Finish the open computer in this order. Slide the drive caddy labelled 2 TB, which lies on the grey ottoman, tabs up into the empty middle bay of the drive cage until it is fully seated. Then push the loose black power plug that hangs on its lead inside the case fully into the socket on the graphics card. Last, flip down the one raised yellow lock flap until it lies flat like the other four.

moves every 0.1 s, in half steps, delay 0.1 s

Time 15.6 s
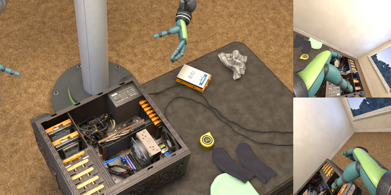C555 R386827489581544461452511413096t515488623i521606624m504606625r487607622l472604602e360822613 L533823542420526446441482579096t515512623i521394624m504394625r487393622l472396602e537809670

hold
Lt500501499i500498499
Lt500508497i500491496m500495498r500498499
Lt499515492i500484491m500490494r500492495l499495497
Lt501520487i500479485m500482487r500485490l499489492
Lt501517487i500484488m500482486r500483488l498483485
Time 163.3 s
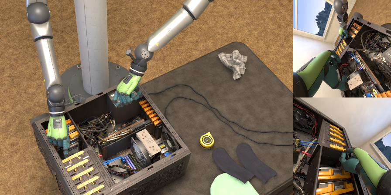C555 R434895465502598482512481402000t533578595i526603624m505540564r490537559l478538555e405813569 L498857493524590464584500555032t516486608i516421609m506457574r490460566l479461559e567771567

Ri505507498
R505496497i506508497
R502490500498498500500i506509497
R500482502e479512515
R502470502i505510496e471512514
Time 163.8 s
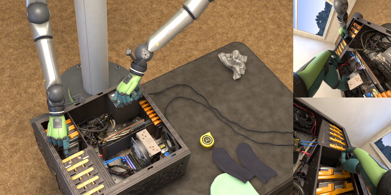C555 R434894466502598481512481403000t533578595i530605623m505540564r490537559l478538555e403815571 L498857493524590464584500555032t516486608i516421609m506457574r490460566l479461559e567771567

R506466499i503510496e476508510
R511476494i500506497e490500498
R514490490i498500500e500492488
R510496489i497496502e503488484
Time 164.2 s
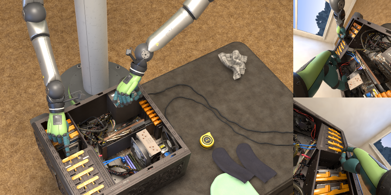C555 R436889465502598481512481403000t533578595i531614619m505540564r490537559l478538555e400815571 L498857493524590464584500555032t516486608i516421609m506457574r490460566l479461559e567771567

R508500491e502490486 L502500500
hold
R502500498i499499500 L500500500
hold
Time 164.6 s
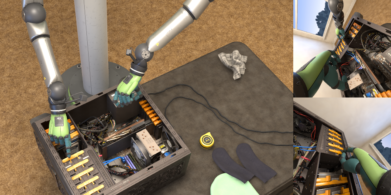C555 R437889464502598481512481403000t533578595i529610621m505540564r490537559l478538555e400814569 L498857493524590463584500555032t516486608i516421609m506457574r490460566l479461559e567771567

hold
R502502498
R503504496
R502508498e498494489
R502512502e495494491
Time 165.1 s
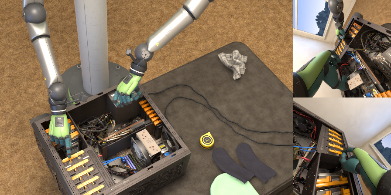C555 R437889463503598481513481403000t533578595i529610621m505540564r490537559l478538555e401813568 L498857493524590463584500555032t516486608i516421609m506457574r490460566l479461559e567771567

R499512504
R499508504
R498506502
R498506502
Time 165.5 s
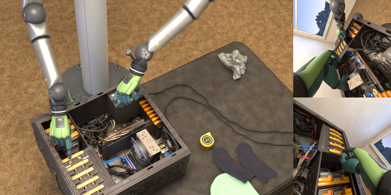C555 R437891464502598481513481403000t533578595i529610621m505540564r490537559l478538555e401812567 L498857493524590464584500555032t516486608i516421609m506457574r490460566l479461559e567771567

hold
R500504502i500499501
hold
hold
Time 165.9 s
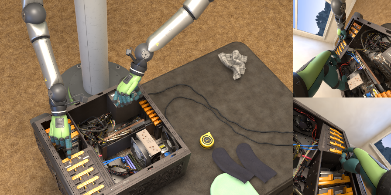C555 R437892464503598480512480403000t533578595i529611621m505540564r490537559l478538555e401812567 L498857493524590463584500555032t516486608i516421609m506457574r490460566l479461559e567771567

hold
R500506502
R500508502
R501510504
R503510505
R505510507i500497501
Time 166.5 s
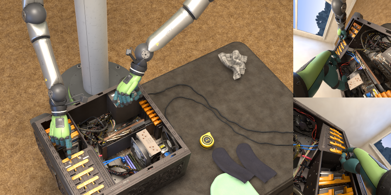C555 R437892464503598480512479403000t533578595i528612621m505540564r490537559l478538555e401812568 L498857493524590463584500555032t516486608i516421609m506457574r490460566l479461559e567771567

R505510507502500500500
R505512507
R507512507i502494502
R509512509
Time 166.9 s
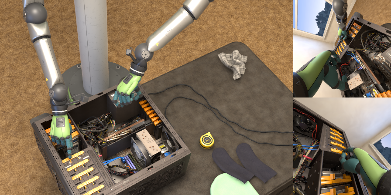C555 R438893465503598479512479403000t533578595i527614620m505540564r490537559l478538555e402813568 L498857493524590463584500555032t516486608i516421609m506457574r490460566l479461559e567771567

R509512509i503492503
R509512509
R511512510i504490503
R513512510i504489504
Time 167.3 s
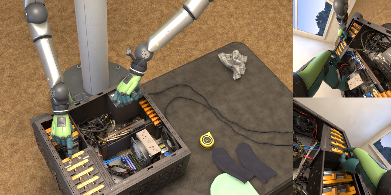C555 R438893466503598479511478403000t533578595i525615619m505540564r490537559l478538555e403813569 L498857493524590463584500555032t516486608i516421609m506457574r490460566l479461559e567771567

R513514510
R514514512i507486505
R514514512i508484505
Ri508483506
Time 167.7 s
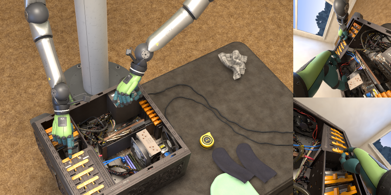C555 R439893466503598478510478403000t533578595i524617618m505540564r490537559l478538555e403814570 L498857493524590463584500555032t516486608i516421609m506457574r490460566l479461559e567771567

Ri509484505
Ri509483505
Ri510482506
hold
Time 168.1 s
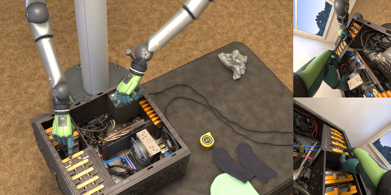C555 R439893466503598478509478403000t533578595i525616618m505540564r490537559l478538555e403814570 L498857493524590463584500555032t516486608i516421609m506457574r490460566l479461559e567771567

Ri508482506
Ri508480506
Ri508479506
Ri508478506
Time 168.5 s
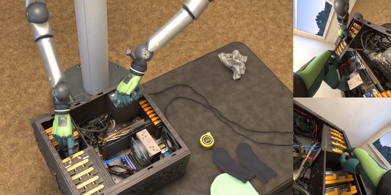C555 R439893466503598478509478403000t533578595i527614619m505540564r490537559l478538555e403814570 L498857493524590463584500555032t516486608i516421609m506457574r490460566l479461559e567771567

Ri508477506
R514516512i508477506
R516516515i507477506
Ri506476506
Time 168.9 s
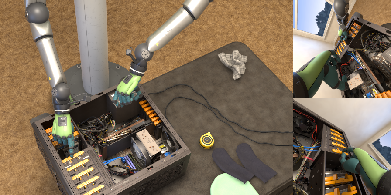C555 R439893466503597478509478403000t533578595i529612620m505540564r490537559l478538555e403814570 L498857493524590463584500555032t516486608i516421609m506457574r490460566l479461559e567771567

R518518517
R520518517i506475506
R521516518i506475506
hold
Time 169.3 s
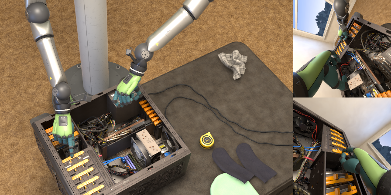C555 R440893466503597478508478403000t533578595i529612621m505540564r490537559l478538555e404814570 L498857493524590463584500555032t516486608i516421609m506457574r490460566l479461559e567771567

R520518517
Ri504476505
Ri499480503
R498520510i497482503
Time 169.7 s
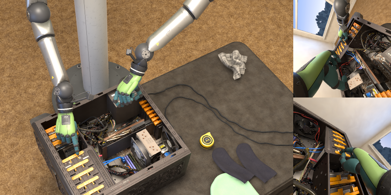C555 R442892467504597477511477403000t533578595i537603623m505540564r490537559l478538555e404815571 L498857493524590463584500555032t516486608i516421609m506457574r490460566l479461559e567771567

Ri496483503
Ri496485503
R497514508i495486502
R497504506511498506500i495487502
R497492506513500506500i495489502e483494489
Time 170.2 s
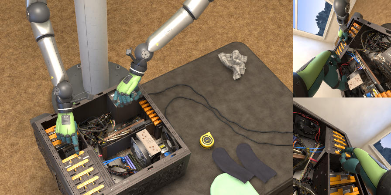C555 R443892467504597478512478403000t533578595i536601623m505540564r490537559l478538555e403815571 L498857493524590463584500555032t516486608i516421609m506457574r490460566l479461559e567771567

R495484503511500506500i495490502e478494488
R492476501506498503500i496495501e472500498
R488466500498494500500i497511498
R477464506492492499500i498515497
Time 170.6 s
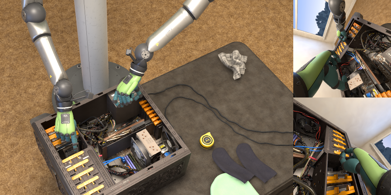C555 R441887468502598482514482403000t533578595i530592625m505540564r490537559l478538555e397815571 L498857493524590464584500555032t516486608i516421609m506457574r490460566l479461559e567771567

R467458507488490498500
R461456506486488498500i500509498
R459460504488488496500
R463466504490488496500
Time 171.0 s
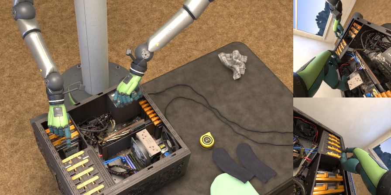C555 R434878469505596474521474406000t533578595i529609622m505540564r490537559l478538555e383818577 L498857493524590463584500555032t516486608i516421609m506457574r490460566l479461559e567771567

R465470503490488496500
R471478503492490497500
R475482502494494497500
R486488502498496500500
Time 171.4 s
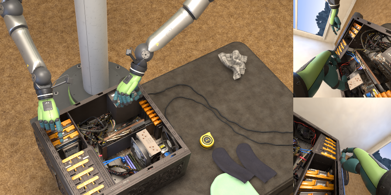C555 R427872470509594468527467410000t533578595i529610622m505540564r490537559l478538555e372817579 L498857493524590464584500555032t516486608i516421609m506457574r490460566l479461559e567771567

hold
hold
hold
R498500500
hold
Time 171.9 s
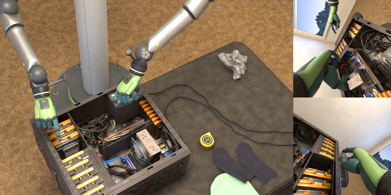C555 R426871470509594468529467410000t533578595i529610622m505540564r490537559l478538555e371816579 L498857493524590464584500555032t516486608i516421609m506457574r490460566l479461559e567771567

hold
hold
hold
hold
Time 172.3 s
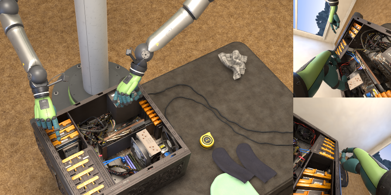C555 R426871470509594468529467410000t533578595i529610622m505540564r490537559l478538555e371816579 L498857493524590464584500555032t516486608i516421609m506457574r490460566l479461559e567771567

hold
hold
hold
hold
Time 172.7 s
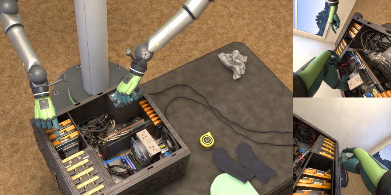C555 R426871470509594468529467410000t533578595i529610622m505540564r490537559l478538555e371816579 L498857493524590464584500555032t516486608i516421609m506457574r490460566l479461559e567771567

done
